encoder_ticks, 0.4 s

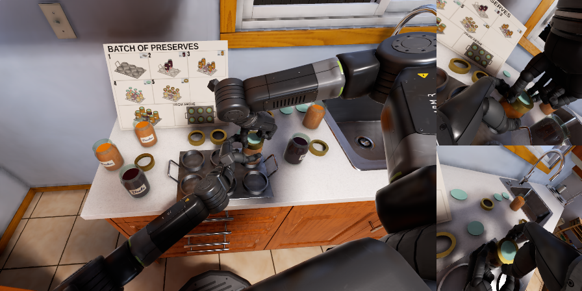R joints 97 44 -110 115 69 -106 148, 417 -271 107, 1 0 -100, 21 -98 0, 54, tips 7 13 124, 25 81 125, 7 82 125, -10 43 56, -22 42 51. L joints 31 -2 -71 87 -26 -35 136, 416 -266 69, 14 -95 -27, -99 -14 0, 59, tips 15 -9 124, 24 -83 125, 7 -83 125, -10 -43 56, -22 -42 51. Torso joints 388. Base. Head -20 50. Camera 64 -29 566, 61 -22 -76, -34 -94 0
3155,2549,800,3351,2829,844,3730,54,7,13,124,25,81,125,7,82,125,-10,43,56,-22,42,51,2403,2029,1241,3034,1756,1644,3599,59,15,-9,124,24,-83,125,7,-83,125,-10,-43,56,-22,-42,51,388,0,0,2048,1819,2614

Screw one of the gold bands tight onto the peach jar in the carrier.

3191,2513,756,3307,2910,846,3815,38,24,45,116,21,63,122,6,64,121,-11,42,56,-21,42,51,2400,2026,1242,3034,1748,1638,3600,44,19,-44,117,23,-63,122,5,-67,122,-11,-43,56,-21,-42,51,388,0,0,2048,1820,2614
